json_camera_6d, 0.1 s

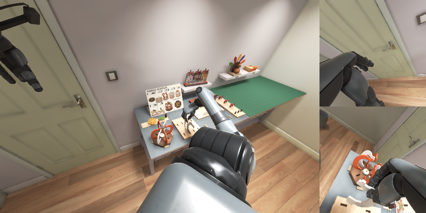R 208 94 803, 0 75 66, -99 10 -11, 0, tips 17 39 123, 24 55 125, 6 54 124, -13 41 58. L -390 -76 323, 0 76 65, 81 38 -45, 96, tips 17 13 122, 29 -106 123, 6 -107 125, -18 -107 121. Camera 814, 0 -76 -65
{"right": {"position": [0.208, 0.094, 0.803], "rotation": [0.145, 0.651, -0.745, -0.989, 0.098, -0.107], "gripper": 0.000, "thumb": [0.017, 0.039, 0.123], "index": [0.024, 0.055, 0.125], "middle": [0.006, 0.054, 0.124], "ring": [-0.013, 0.041, 0.058]}, "left": {"position": [-0.390, -0.076, 0.323], "rotation": [0.586, -0.527, 0.616, 0.810, 0.381, -0.445], "gripper": 0.096, "thumb": [0.017, 0.013, 0.122], "index": [0.029, -0.106, 0.123], "middle": [0.006, -0.107, 0.125], "ring": [-0.018, -0.107, 0.121]}}

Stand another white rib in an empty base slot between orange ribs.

{"right": {"position": [0.193, 0.090, 0.793], "rotation": [-0.133, 0.653, -0.746, -0.991, -0.090, 0.098], "gripper": 0.000, "thumb": [0.023, 0.076, 0.102], "index": [0.022, 0.034, 0.115], "middle": [0.006, 0.035, 0.113], "ring": [-0.013, 0.042, 0.056]}, "left": {"position": [-0.390, -0.075, 0.323], "rotation": [0.586, -0.528, 0.615, 0.811, 0.381, -0.445], "gripper": 0.096, "thumb": [0.017, 0.013, 0.122], "index": [0.029, -0.106, 0.123], "middle": [0.006, -0.107, 0.125], "ring": [-0.018, -0.107, 0.121]}}
